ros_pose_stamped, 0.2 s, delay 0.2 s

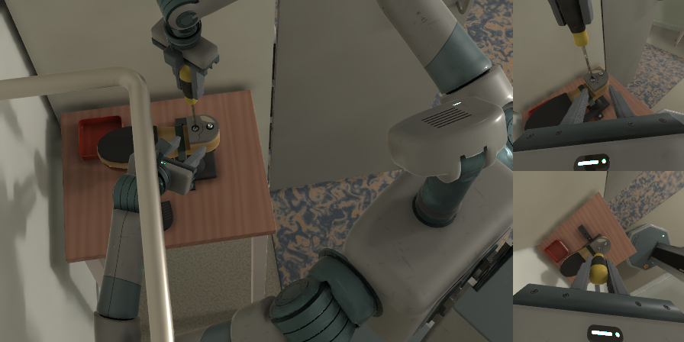R 614 40 348, 1 0 -100, -98 -18 -1, 31. L 570 95 218, 33 -73 -60, -91 -42 0, 50. Base. Camera -95 530 1586, 34 -33 -88, -68 -73 1
right_pose: {position: {x: 0.6137, y: 0.0402, z: 0.3480}, orientation: {x: -0.768, y: 0.640, z: -0.004, w: 0.001}}
right_gripper: {position: 0.0311}
left_pose: {position: {x: 0.5705, y: 0.0949, z: 0.2178}, orientation: {x: 0.754, y: -0.483, z: 0.375, w: 0.241}}
left_gripper: {position: 0.0500}
base: {forward: 0.0000, left: 0.0000, turn_left: 0.000}

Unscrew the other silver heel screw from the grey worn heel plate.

right_pose: {position: {x: 0.6133, y: 0.0401, z: 0.3440}, orientation: {x: -0.699, y: 0.715, z: -0.002, w: 0.005}}
right_gripper: {position: 0.0000}
base: {forward: 0.0000, left: -0.0001, turn_left: 0.000}
